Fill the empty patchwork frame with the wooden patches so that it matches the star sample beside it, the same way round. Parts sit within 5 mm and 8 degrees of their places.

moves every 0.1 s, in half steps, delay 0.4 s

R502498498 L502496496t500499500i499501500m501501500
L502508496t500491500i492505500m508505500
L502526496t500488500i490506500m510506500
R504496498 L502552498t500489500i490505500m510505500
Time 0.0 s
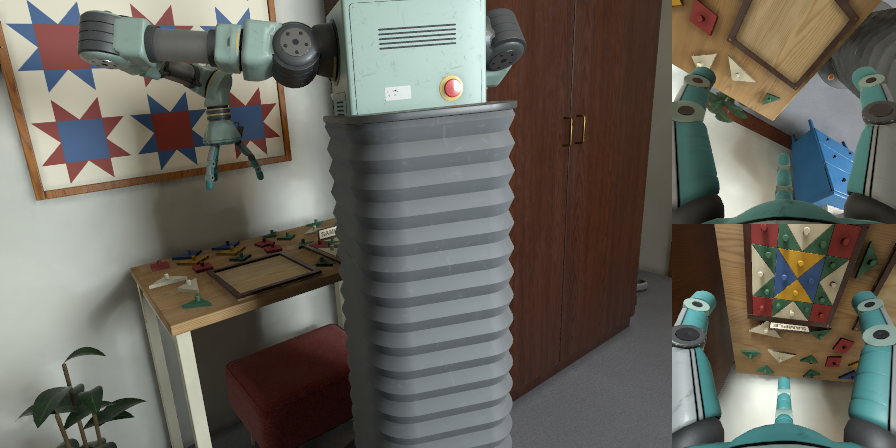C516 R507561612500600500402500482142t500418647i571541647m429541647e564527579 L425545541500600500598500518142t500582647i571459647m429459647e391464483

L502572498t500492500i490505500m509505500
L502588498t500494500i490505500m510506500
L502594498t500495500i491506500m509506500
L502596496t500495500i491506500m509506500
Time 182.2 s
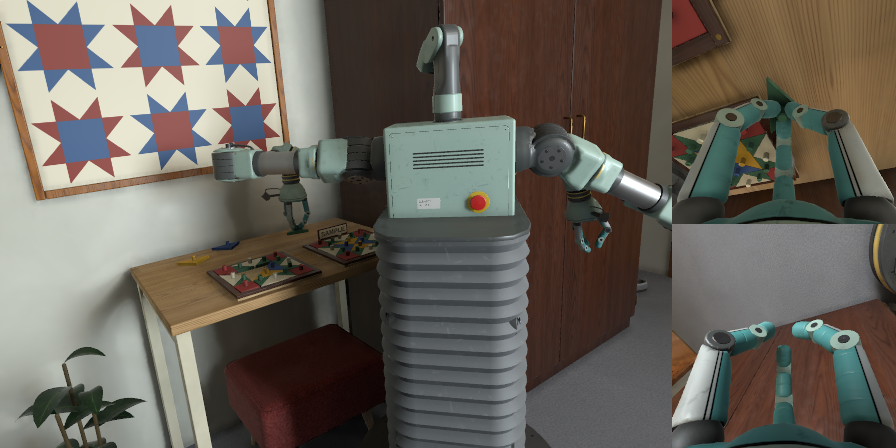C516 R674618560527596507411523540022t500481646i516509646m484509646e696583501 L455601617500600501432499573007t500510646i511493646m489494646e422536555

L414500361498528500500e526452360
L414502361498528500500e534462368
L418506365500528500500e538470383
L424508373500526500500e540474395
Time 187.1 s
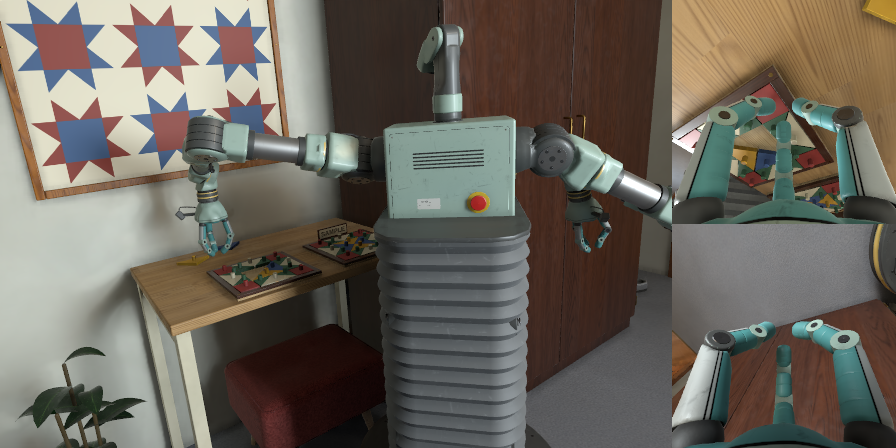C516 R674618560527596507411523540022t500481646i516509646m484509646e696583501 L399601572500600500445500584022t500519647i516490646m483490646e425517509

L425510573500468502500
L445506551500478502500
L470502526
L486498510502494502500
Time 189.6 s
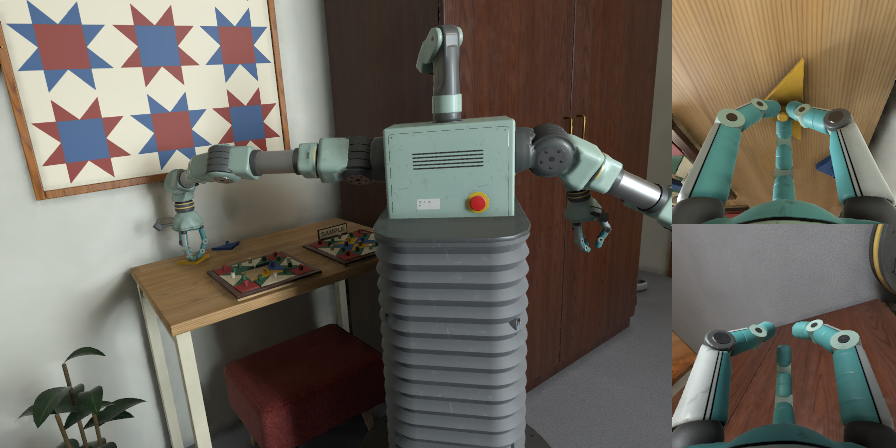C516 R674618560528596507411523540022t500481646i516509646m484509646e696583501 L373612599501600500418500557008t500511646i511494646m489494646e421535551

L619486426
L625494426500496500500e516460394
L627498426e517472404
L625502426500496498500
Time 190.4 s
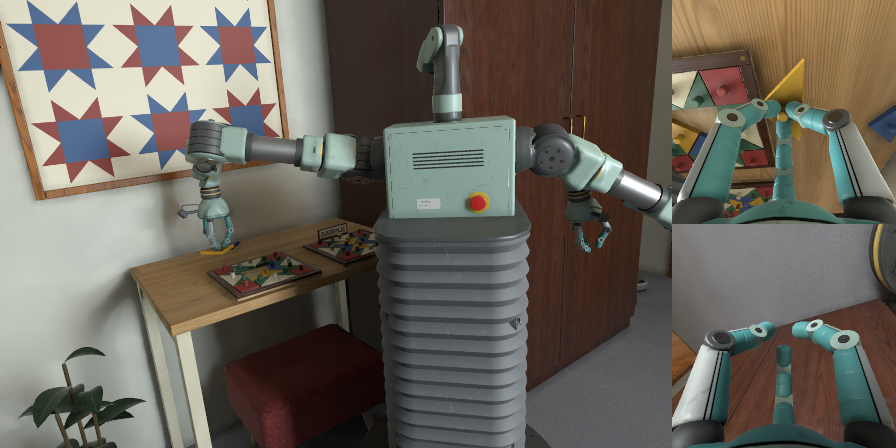C516 R674618560528596507411523540022t500481646i516509646m484509646e696583501 L402601581499600500416499554007t500511646i511494646m490494646e422519518

L571508457
L540504475
L520502488
hold
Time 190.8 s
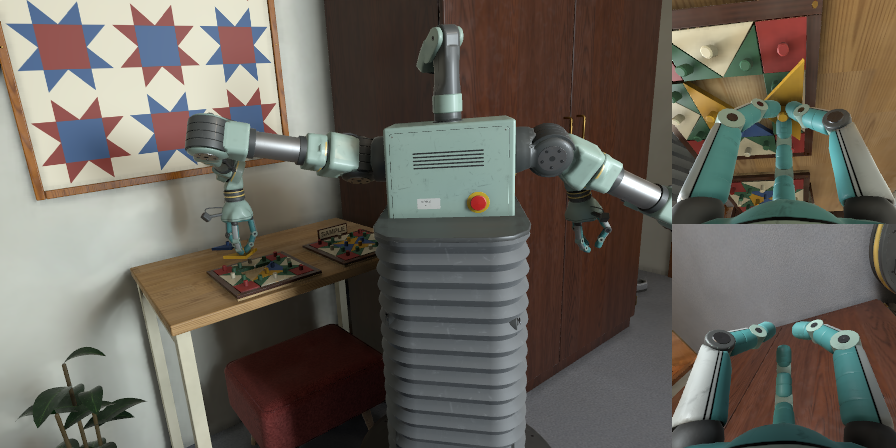C516 R674618560528596507411523540022t500481646i516509646m484509646e696583501 L424602568499600500415499553007t500511646i511494646m490494646e427515502

hold
hold
L498510498500494500500
L496522498500490500500
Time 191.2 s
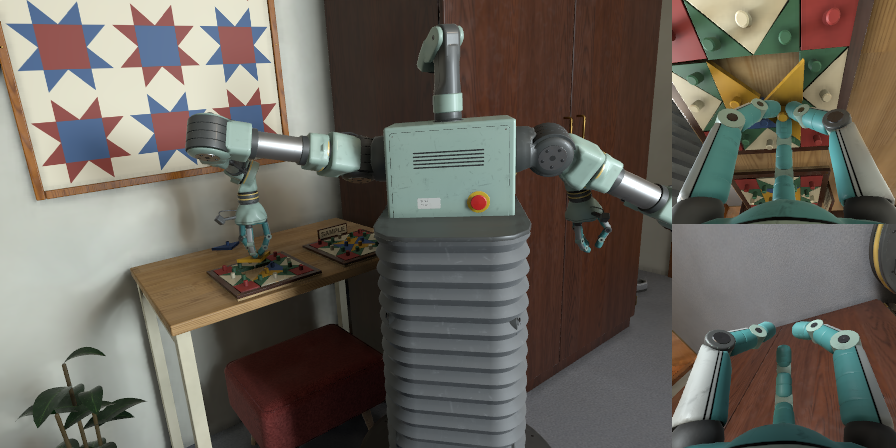C516 R674618560527596507411523540022t500481646i516509646m484509646e696583501 L431604564499600500415499552007t500511646i511494646m490494646e428516500

L496532498500490500500
L498530500
L500526500
L500518498
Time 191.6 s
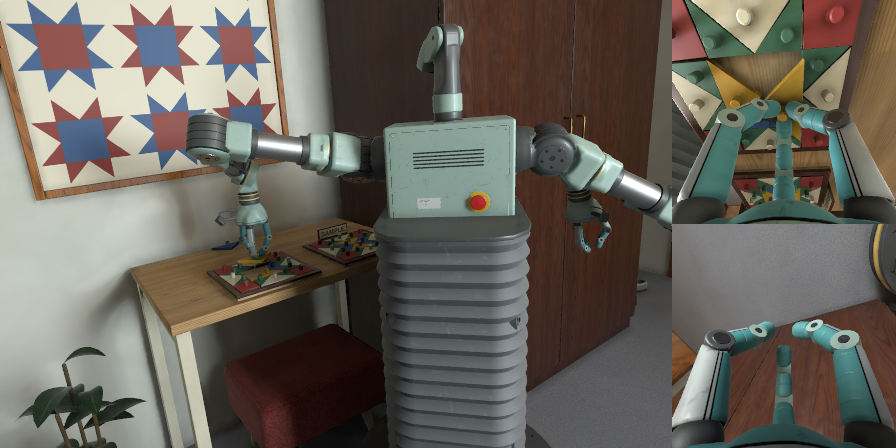C516 R674618560527596507411523540022t500481646i516509646m484509646e696583501 L432604564500600500414500551007t500511646i511494646m490494646e428516500

L500514498
L500510498
L500506500
L500504500
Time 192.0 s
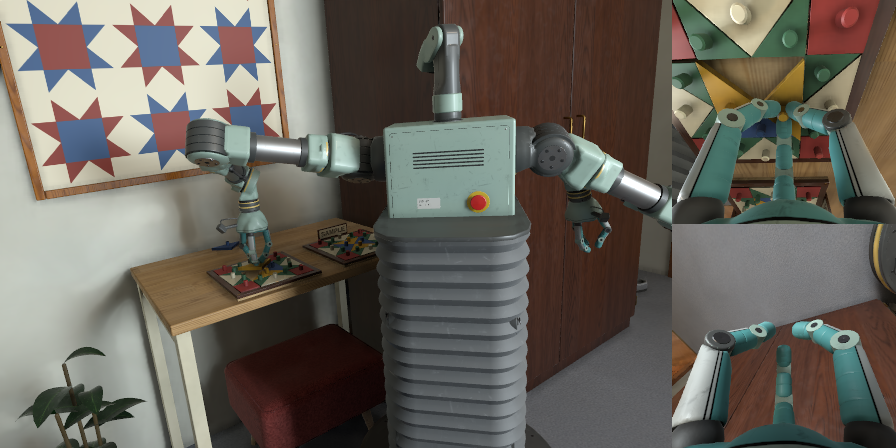C516 R674618560527596507411523540022t500481646i516509646m484509646e696583501 L431610564500600500412500548007t500511646i511494646m490494646e426518501

hold
hold
hold
L502500500
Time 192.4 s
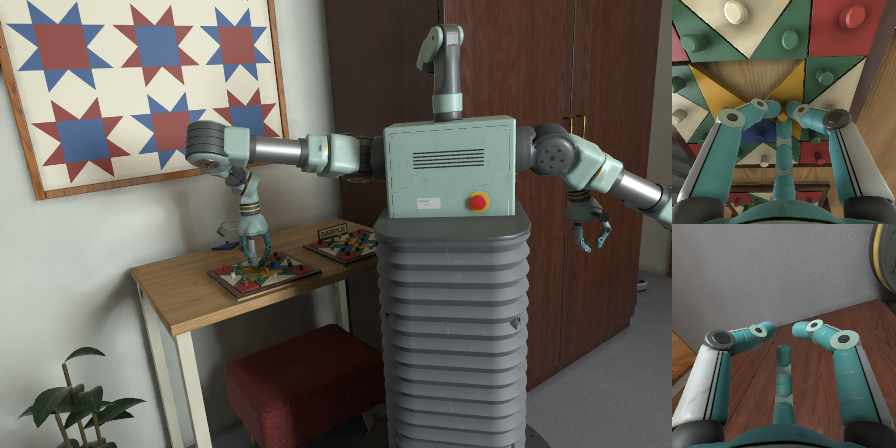C516 R674618560527596507411523540022t500481646i516509646m484509646e696583501 L431612564500600500412500548007t500511646i511494646m490494646e426519502

Lt500494497i492504496m507505496
L502498500t500498499i497501499m502502499
L502496498t500501500i501500500m499500500
Lt500502500i502499500m498499500
Lt500503500i503498500m497498500
Lt500504500i503498500m497498500
Lt500506500i504498500m496498500
Li502499500m497498500
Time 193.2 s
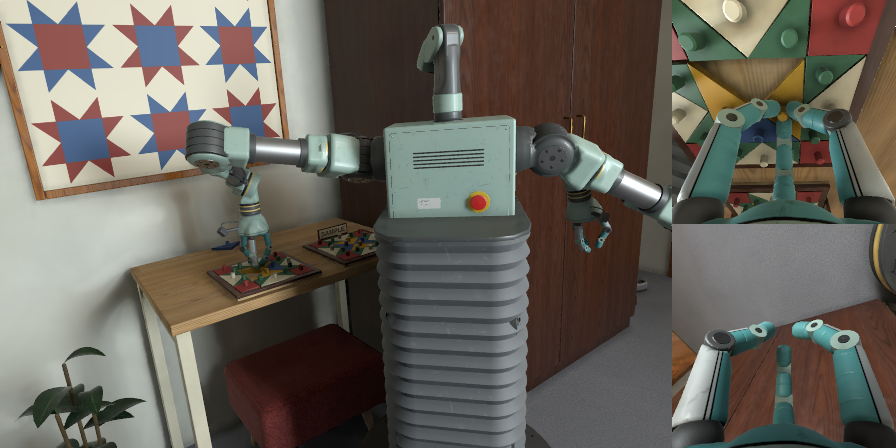C516 R674618560527596507411523540022t500481646i516509646m484509646e696583501 L431612564500600500412500548009t500512647i512493647m489494647e426520503

hold
hold
hold
hold
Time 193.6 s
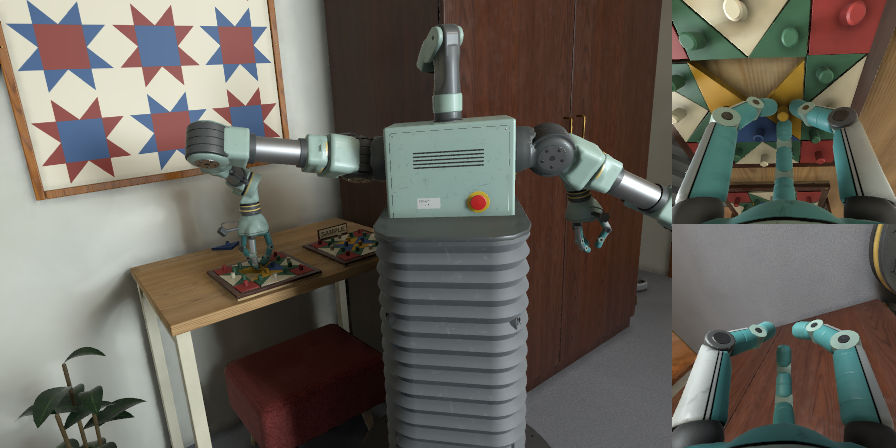C516 R674618560527596507411523540022t500481646i516509646m484509646e696583501 L431612564500600500412500548019t500518647i516491647m485492646e426519502

L500480500
L496464506
L484448530
L467444558
L449452593e479506570
L434466617502500500500
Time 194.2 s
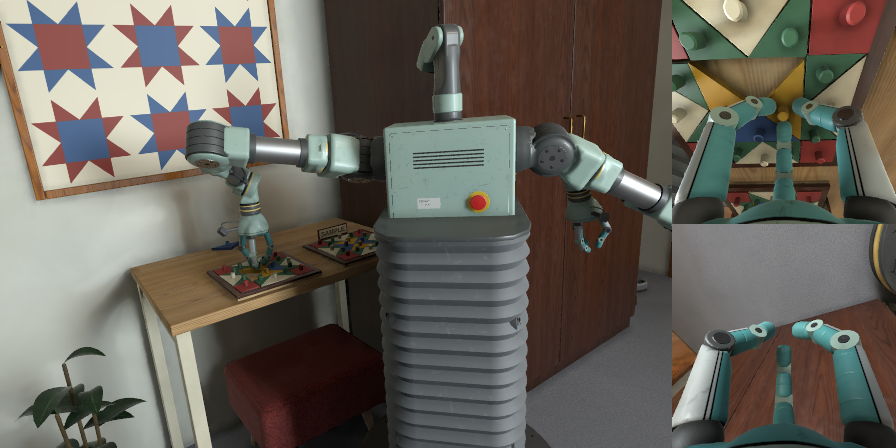C516 R674618560527596507411523540022t500481646i516509646m484509646e696583501 L431611564500600500412500548022t500519647i516491647m483491647e426519502

L426482631
L424492635502500502500
L424496635
L426498635502500502500
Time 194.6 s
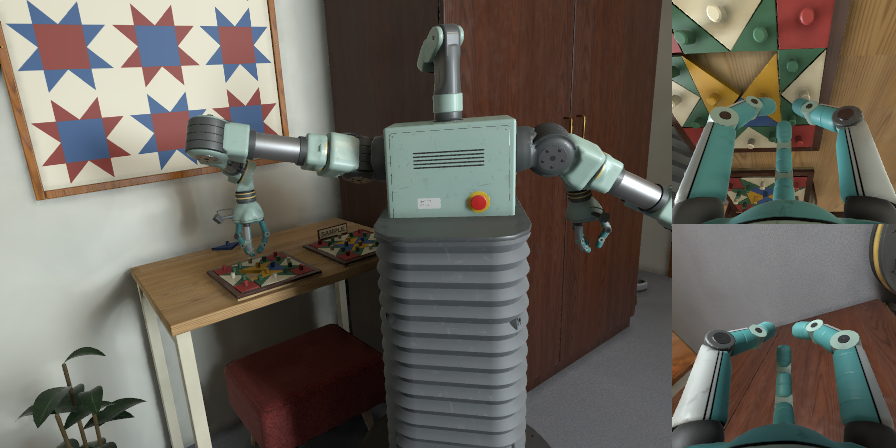C516 R674618560527596507411523540022t500481646i516509646m484509646e696583501 L427603572500600500412500548022t500519647i516491647m483491647e425517508

L426498635504500502500
L426502635
L428506629504500504500
L432510621
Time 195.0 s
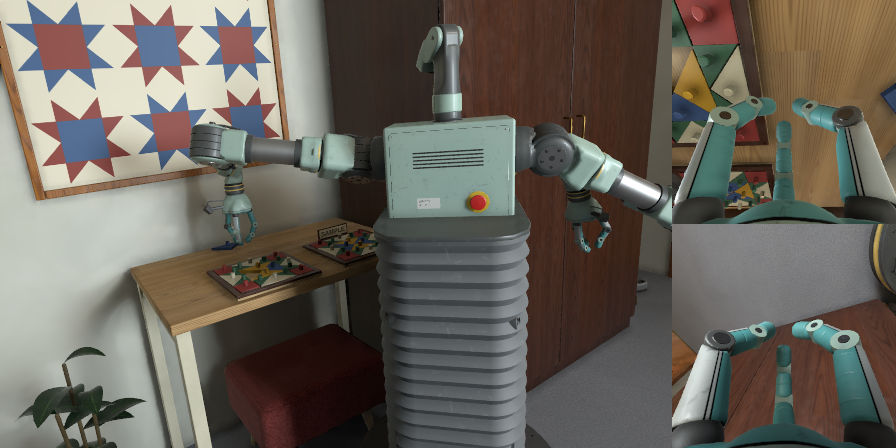C516 R674618560527596507411523540022t500481646i516509646m484509646e696583501 L414601595500600500412499548022t500519647i516491647m483491647e421522527

L445510597
L459508571
L477502540
hold
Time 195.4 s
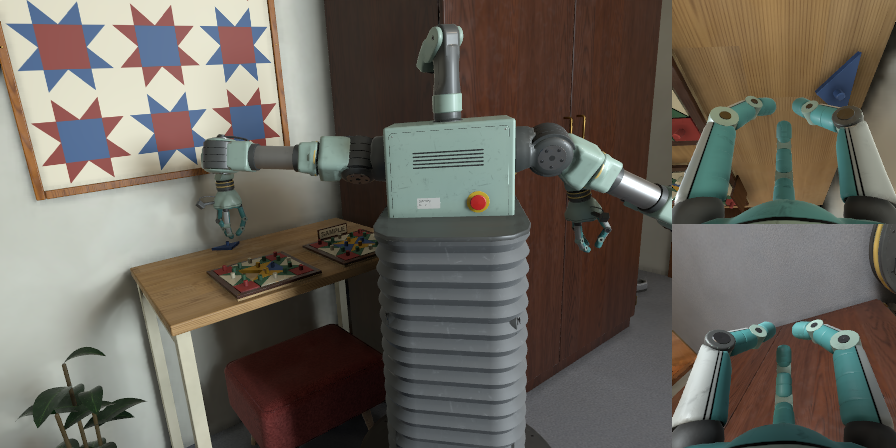C516 R674618560528596507411523540022t500481646i516509646m484509646e696583501 L400602621499600502413498548022t500519647i516491647m483491647e423536556

hold
hold
hold
hold
